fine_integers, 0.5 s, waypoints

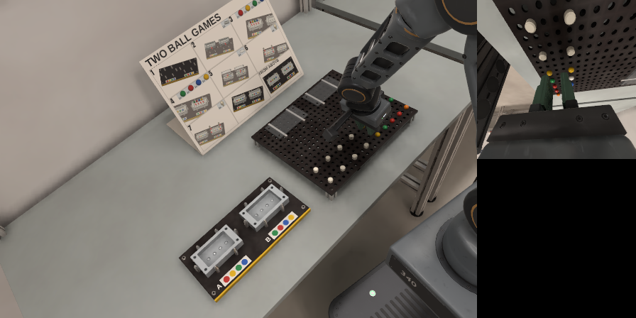R -18 -358 53, -30 -5 -95, 17 -99 0, 18. Base. Camera 459 50 751, -19 -59 -78, -83 52 -19
-1794,-35778,5254,30673,2633,-4735,1757,0,0,0

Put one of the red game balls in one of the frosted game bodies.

-10505,-35726,4277,30396,2615,-5865,1757,-5,-1,5
